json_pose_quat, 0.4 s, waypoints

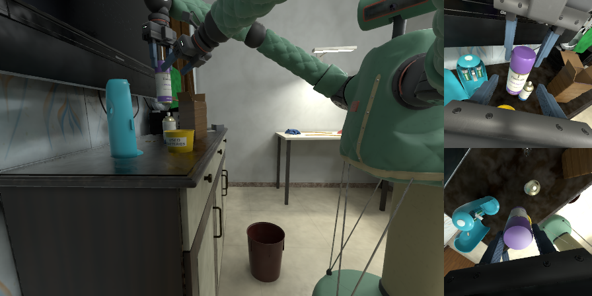R 870 79 1243, 0 0 -100, -48 -88 0, 53. L 815 111 1223, 79 -44 -43, -49 -87 0, 75. Base. Camera 598 786 1077, 9 -98 -17, -100 -9 -2
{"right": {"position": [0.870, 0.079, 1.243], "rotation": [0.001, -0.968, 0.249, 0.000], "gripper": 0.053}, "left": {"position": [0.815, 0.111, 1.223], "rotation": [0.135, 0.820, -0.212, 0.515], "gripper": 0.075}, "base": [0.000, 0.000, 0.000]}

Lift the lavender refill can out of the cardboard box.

{"right": {"position": [0.871, 0.076, 1.243], "rotation": [0.001, -0.968, 0.249, 0.001], "gripper": 0.043}, "left": {"position": [0.817, 0.109, 1.221], "rotation": [0.135, 0.820, -0.212, 0.514]}}
